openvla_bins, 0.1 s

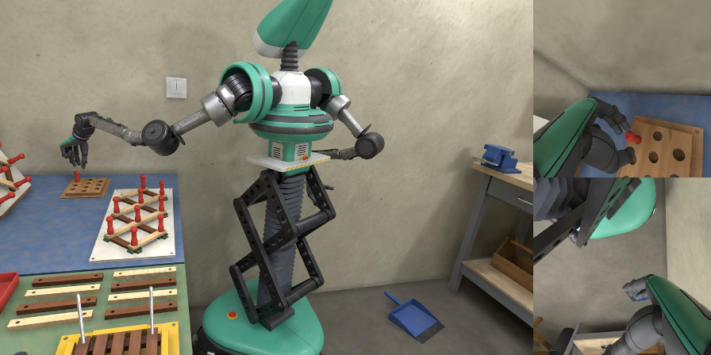R 269 94 1517, 77 51 -39, -26 80 54, 96, tips 15 -12 123, 21 106 124, 4 106 125, -13 107 122, -28 104 102. L -738 -54 1334, -7 94 34, 87 23 -44, 26, tips 15 -26 124, 24 -67 126, 7 -68 126, -10 -40 66, -22 -39 60. Base. Camera 557, 9 -94 -34

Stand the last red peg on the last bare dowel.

128 128 128 128 128 128 255 128 128 128 128 128 128 128 128 128 128 128 128 128 128 128 126 129 128 128 128 128 69 128 128 128 128 128 128 128 128 128 128 128 128 128 128 128 128 128 128
